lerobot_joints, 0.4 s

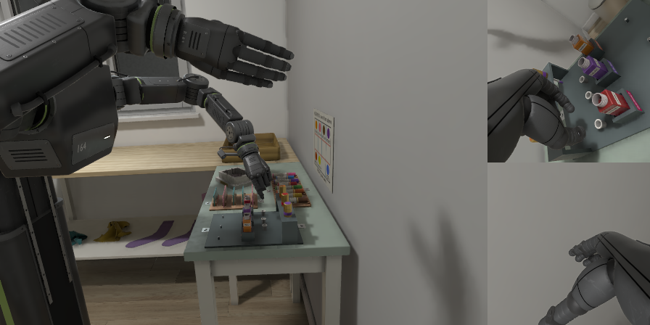R joints 61 71 -33 134 -132 72 -32, 522 -240 435, 72 66 -20, 60 -74 -29, 81, tips 13 -10 103, 18 89 104, 3 90 105, -11 90 102, -24 88 86. L joints 91 49 -117 105 84 -25 -26, 513 134 71, 26 6 -96, -22 98 0, 12, tips 13 -22 104, 13 -56 105, 5 -37 62, -8 -34 55, -18 -32 50. Torso joints 709. Base. Camera 508 -695 398, -4 96 -27, 100 3 -6
{"right_j1.pos": 60.9, "right_j2.pos": 70.7, "right_j3.pos": -33.0, "right_j4.pos": 133.7, "right_j5.pos": -131.9, "right_j6.pos": 72.2, "right_j7.pos": -32.1, "right_grip.pos": 100, "right_thumb_x.pos": 12.5, "right_thumb_y.pos": -10.4, "right_thumb_z.pos": 103.3, "right_index_x.pos": 17.8, "right_index_y.pos": 89.0, "right_index_z.pos": 104.3, "right_middle_x.pos": 3.3, "right_middle_y.pos": 89.6, "right_middle_z.pos": 105.3, "right_ring_x.pos": -10.6, "right_ring_y.pos": 89.9, "right_ring_z.pos": 102.2, "right_little_x.pos": -23.6, "right_little_y.pos": 87.9, "right_little_z.pos": 85.8, "left_j1.pos": 91.3, "left_j2.pos": 49.3, "left_j3.pos": -117.2, "left_j4.pos": 105.3, "left_j5.pos": 84.4, "left_j6.pos": -24.9, "left_j7.pos": -26.1, "left_grip.pos": 15, "left_thumb_x.pos": 12.8, "left_thumb_y.pos": -21.6, "left_thumb_z.pos": 104.2, "left_index_x.pos": 13.1, "left_index_y.pos": -56.2, "left_index_z.pos": 105.0, "left_middle_x.pos": 4.9, "left_middle_y.pos": -36.6, "left_middle_z.pos": 62.4, "left_ring_x.pos": -8.5, "left_ring_y.pos": -34.2, "left_ring_z.pos": 55.1, "left_little_x.pos": -18.3, "left_little_y.pos": -32.4, "left_little_z.pos": 50.2, "t1.pos": 708.9, "forward.pos": 0.0, "left.pos": 0.0, "turn_left.pos": 0.0}

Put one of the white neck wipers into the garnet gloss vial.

{"right_j1.pos": 60.9, "right_j2.pos": 70.7, "right_j3.pos": -33.0, "right_j4.pos": 133.8, "right_j5.pos": -131.9, "right_j6.pos": 72.1, "right_j7.pos": -32.1, "right_grip.pos": 100, "right_thumb_x.pos": 12.5, "right_thumb_y.pos": -10.3, "right_thumb_z.pos": 103.3, "right_index_x.pos": 17.8, "right_index_y.pos": 89.0, "right_index_z.pos": 104.3, "right_middle_x.pos": 3.3, "right_middle_y.pos": 89.6, "right_middle_z.pos": 105.3, "right_ring_x.pos": -10.6, "right_ring_y.pos": 89.9, "right_ring_z.pos": 102.2, "right_little_x.pos": -23.6, "right_little_y.pos": 87.8, "right_little_z.pos": 85.8, "left_j1.pos": 87.8, "left_j2.pos": 48.0, "left_j3.pos": -117.2, "left_j4.pos": 102.1, "left_j5.pos": 86.6, "left_j6.pos": -21.8, "left_j7.pos": -34.5, "left_grip.pos": 15, "left_thumb_x.pos": 13.0, "left_thumb_y.pos": -21.5, "left_thumb_z.pos": 104.2, "left_index_x.pos": 13.2, "left_index_y.pos": -57.0, "left_index_z.pos": 104.9, "left_middle_x.pos": 4.8, "left_middle_y.pos": -36.6, "left_middle_z.pos": 62.4, "left_ring_x.pos": -8.5, "left_ring_y.pos": -34.3, "left_ring_z.pos": 55.1, "left_little_x.pos": -18.2, "left_little_y.pos": -32.4, "left_little_z.pos": 50.1, "t1.pos": 708.9, "forward.pos": -0.1, "left.pos": 0.1, "turn_left.pos": 0.0}
